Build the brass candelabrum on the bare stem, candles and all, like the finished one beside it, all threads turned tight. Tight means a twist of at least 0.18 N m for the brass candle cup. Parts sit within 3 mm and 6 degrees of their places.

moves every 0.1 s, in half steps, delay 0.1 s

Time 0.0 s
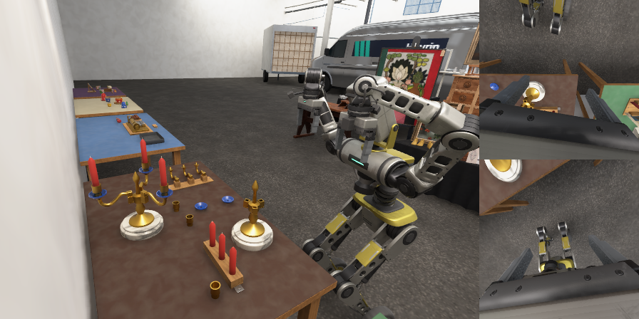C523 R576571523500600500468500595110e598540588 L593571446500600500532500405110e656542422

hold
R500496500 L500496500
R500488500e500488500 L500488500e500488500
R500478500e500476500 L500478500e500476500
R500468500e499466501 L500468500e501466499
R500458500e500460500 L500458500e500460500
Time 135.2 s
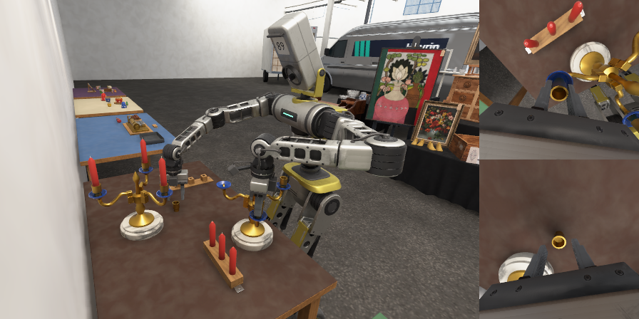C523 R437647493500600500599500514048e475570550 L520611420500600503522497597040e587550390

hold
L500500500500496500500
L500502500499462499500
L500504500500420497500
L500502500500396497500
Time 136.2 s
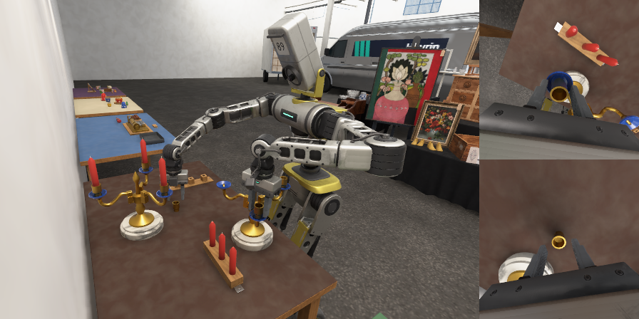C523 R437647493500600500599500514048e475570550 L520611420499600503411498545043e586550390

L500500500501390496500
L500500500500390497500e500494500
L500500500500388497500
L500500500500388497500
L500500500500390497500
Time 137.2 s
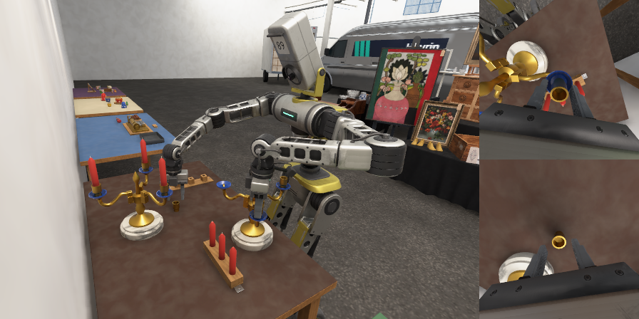C523 R437647493500600500599500514048e475569550 L520611420499600503503503400043e587550390

L500500500501388496500
L500500500500388497500
L500500500500388497500
L500500500500390497500
L500500500503390497500e499496501
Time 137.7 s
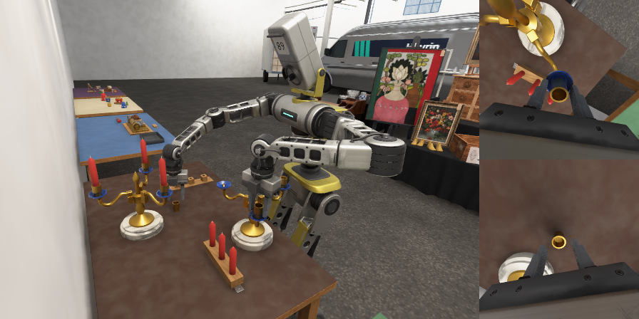C523 R437647493500600500599500514048e475570550 L520611420500600502587502451043e586550390

L500500500503388497500
L500500500500388497500
L500500500500390497500
L500500500500390497500
L500500500500392497500e500498500
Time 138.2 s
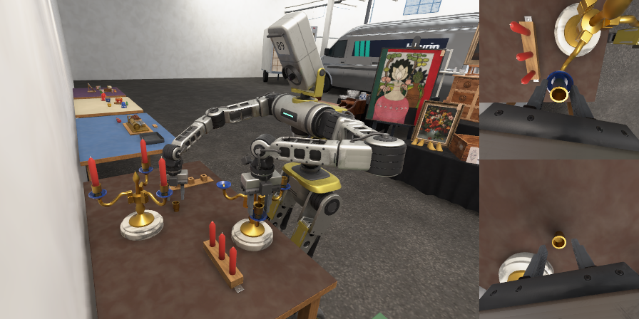C523 R437647493500600500599500514048e475569550 L520611420499600503587499550043e586550390

L500500500500426497500
L500500500501470499500
L500500500500494500500
L500500500500500500479
hold
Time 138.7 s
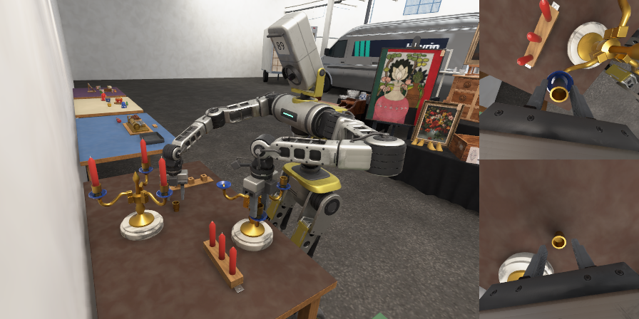C523 R437647493500600500599500514048e475569550 L520611420500600503565498576043e586549390

L500500500500500500500
hold
L500500500500504500500
L500500500499538501492
L500500500500580503500
L500500500500604503500e503496500
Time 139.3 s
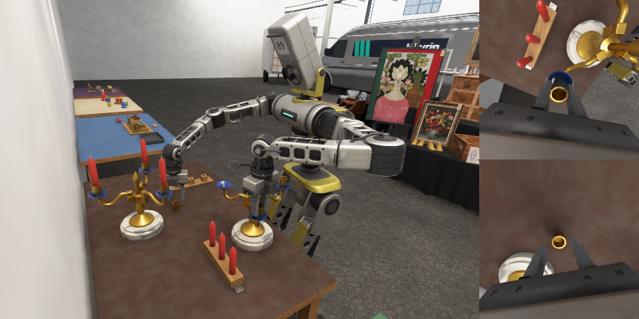C523 R437647493500600500599500514048e475569550 L520611420500600503579499562028e586550390

L500500500500610503500
L500500500499612504500
L500500500499612504500
L500500500500610503500e500494500
L500500500500610503500
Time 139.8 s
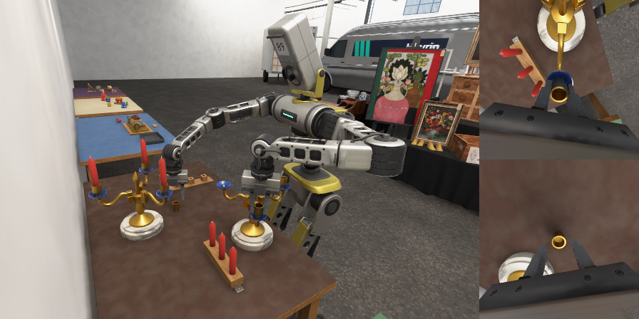C523 R437647493500600500599500514048e475570550 L520611420499600503597501474028e587550390

L500500500499612504500
L500500500499612504500
L500500500500612503500
L500500500499612501500
L500500500499610504500e496496501
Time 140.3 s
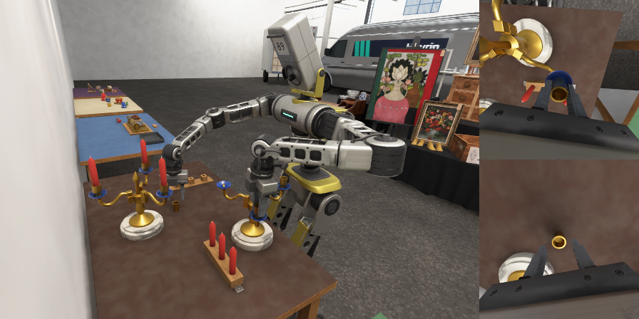C523 R437647493500600500599500514048e475570550 L520611420500600503528503404028e587550390

L500500500499610504500
L500500500499612504500
L500500500500612503500
L500500500500612503500
L500500500499612504500e499496501
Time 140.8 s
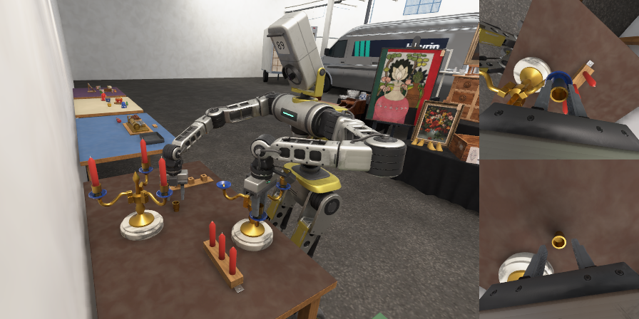C523 R437647493500600500599500514048e475569550 L520611420500600503424502435028e586550390

L500498500499610504500
L500498500499610504500
L500500500499612504500
L500500500500612503500e500496500
L500498500500612503500
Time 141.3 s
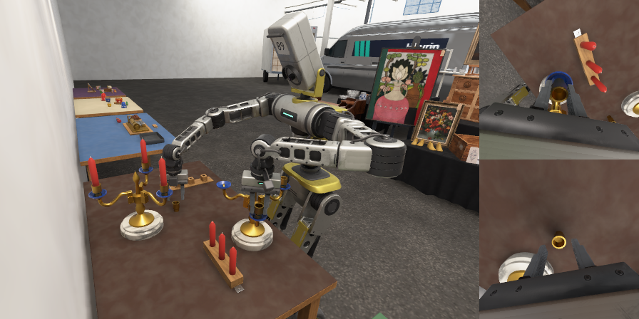C523 R437647493500600500599500514048e475569550 L520611420500600503405499532028e586550390

L500498500499612504500
L500498500500610503500
L500498500500610503500
L500498500500612503500e500498500
L500498500500608503500
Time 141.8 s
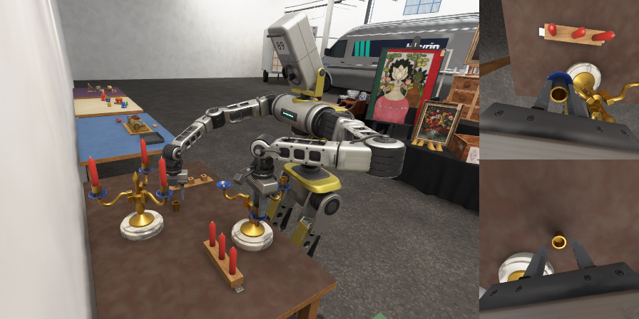C523 R437647493500600500599500514048e475569550 L520611420500600503479497598028e586550390

L500498500500574503500
L500498500501532501500
hold
L500498500500500500500
L500498500500498500515
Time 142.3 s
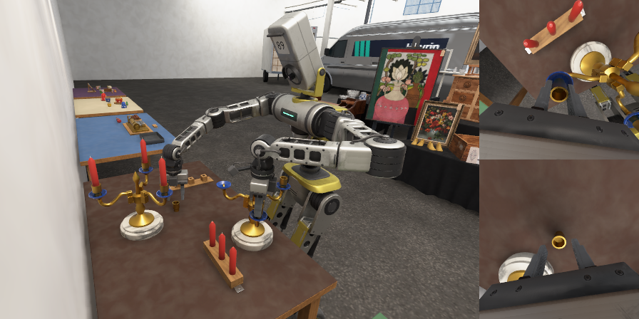C523 R437647493500600500599500514048e475569550 L520612420500600503523497597028e586550390

hold
hold
hold
L500500500500498500500
L500500500500464500500
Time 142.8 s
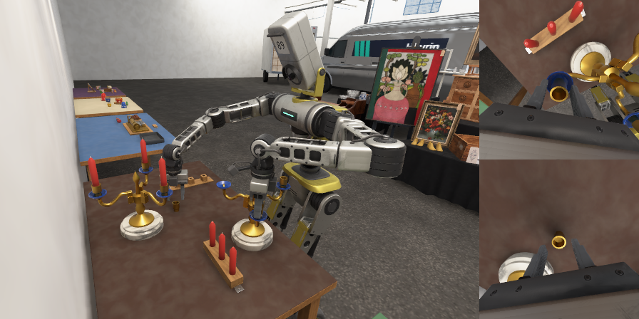C523 R437647493500600500599500514048e475569550 L520611420500600503521497598043e586550390

L500500500500420497500e500498500
L500500500501394496500
L500500500500390497500
L501502501500390497500e503496500
L501502501500388497500
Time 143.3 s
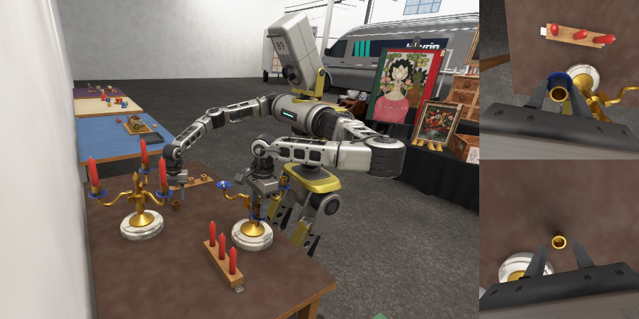C523 R437647493500600500599500514048e475570550 L520611420500600503437498578043e587550390

L500498500501388496500
L500500500501388496500
L500500500500388497500e500496500
L500500500500390497500
L500500500500390497500
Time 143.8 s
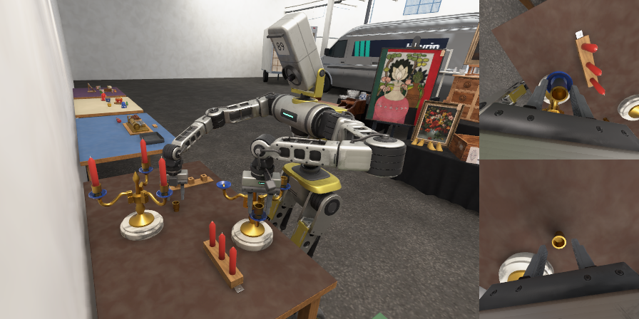C523 R437647493500600500599500514048e475570550 L520611420500600503401500485043e586550390

L500502500500388497500
L500500500500388497500e500496500
L500498500500390497500
L500498500503390497500
L500502500503388497500
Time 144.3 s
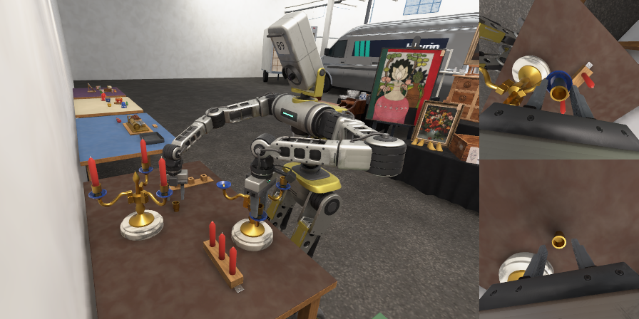C523 R437647493500600500599500514048e475569550 L520611420500600503462503408043e587550390

L500500500500388497500e500498500
L500500500500390497500
L500500500500390497500
L500500500501388496500e500496500
L500500500501388496500
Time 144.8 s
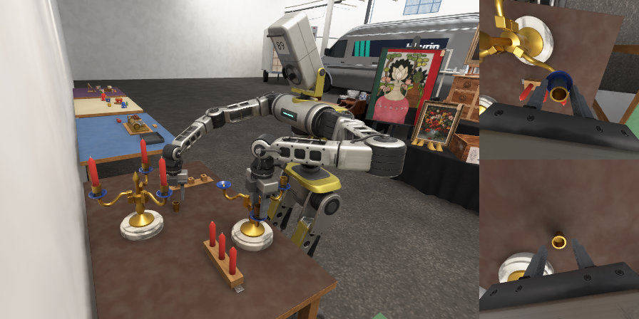C523 R437647493500600500599500514048e475570550 L520611420500600503560502420043e586549390

L500500500500390497500
L500500500500390497500
L500500500500388497500e500496500
L500500500500388497500
L500500500501390499500
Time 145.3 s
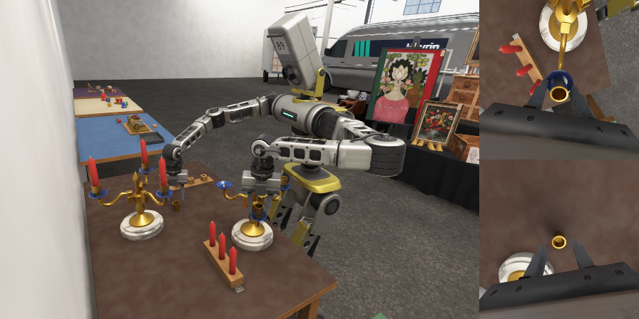C523 R437647493500600500599500514048e475569550 L520611420500600502599500511043e586549390

L500500500501390499500
L500500500501392496500e500494500
L500500500500426497500
L500500500500468500500
L500500500
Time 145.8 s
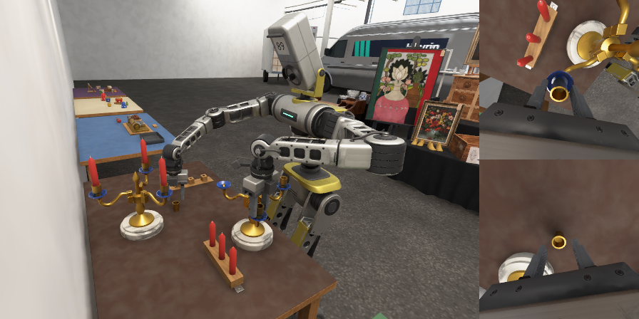C523 R437647493500600500599500514048e475570550 L520611420500600503565498576043e587549391

L500500500500500500479
hold
hold
hold
L500500500500504500500
L500500500500538500492
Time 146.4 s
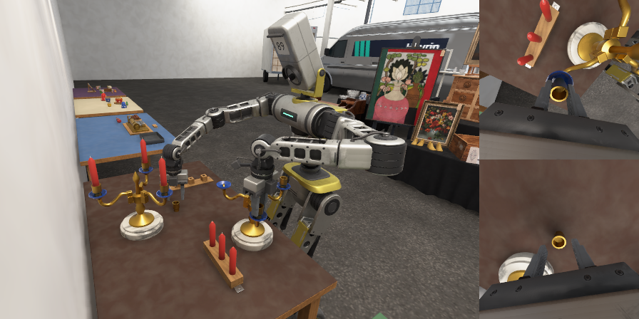C523 R437647493500600500599500514048e475570550 L520611420499600503565498576028e587549391

L500500500500582503500
L500500500500604503500
L500500500500610503500
L500500500500612503500e500498500
L500500500500612503500
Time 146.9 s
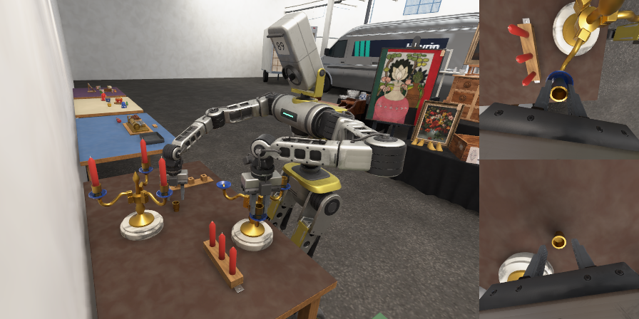C523 R437647493500600500599500514048e475570550 L520611420499600503600500505028e587550390

L500500500499610501500
L500500500497610503500e497500500
L500500500499612504500
L500502500499612504500
L500502500499612501500e497498500
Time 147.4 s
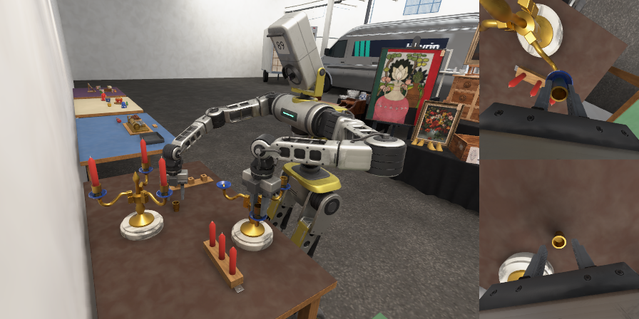C523 R437647493500600500599500514048e475569550 L520611420499600503556503417028e587550390

L500500500497612503500
L500500500497612503500
L500502500499610504500
L500502500499610504500e503496500
L500500500499612504500
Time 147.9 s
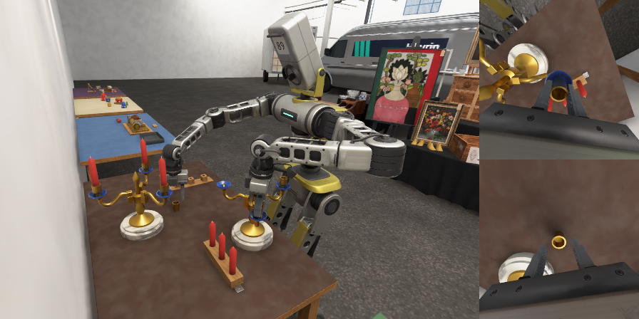C523 R437647493500600500599500514048e475570550 L520611420500600504457503410028e587550390

L500500500497612503500
L500500500499612504500
L500502500499612504500e500500500
L500500500499610504500
L500500500499610504500
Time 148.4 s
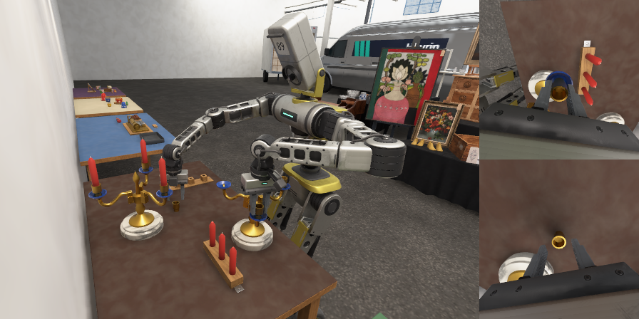C523 R437647493500600500599500514048e475569550 L520611420500600503400500491028e586550390

L500502500499612504500e503498500
L500500500499612504500
L500500500499612504500
L500500500500612503500
L500500500500610503500e500498500
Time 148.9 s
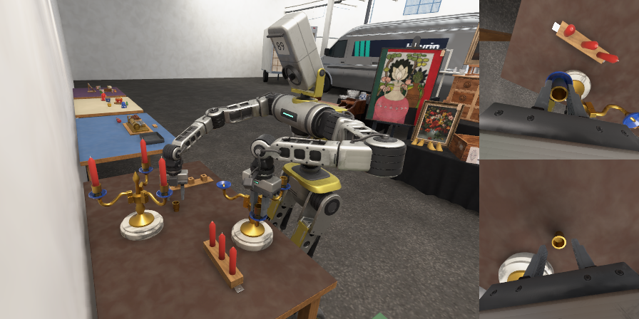C523 R437647493500600500599500514048e475570550 L520611420500600503433498575028e587550390

L500500500500610503500
L500500500500608503500
L500500500500574503500
L500500500500530500500
L500500500500506500500
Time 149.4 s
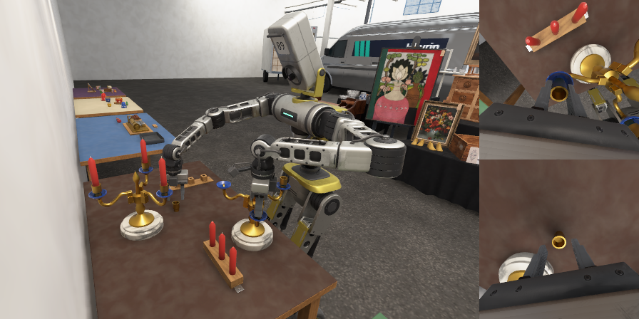C523 R437647493500600500599500514048e475569550 L520612420500600503519497598028e587550390

hold
L500500500500500500515
hold
L500500500500498500500
L500500500500464500500
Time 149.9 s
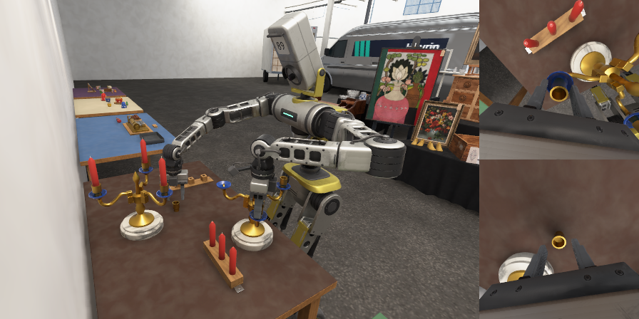C523 R437647493500600500599500514048e475569550 L520612420500600503522497598043e586550390

L500500500501418499500e499496501
L500500500500394497500
L500500500500390497500
L500500500501390496500
L500500500501388496500e500496500
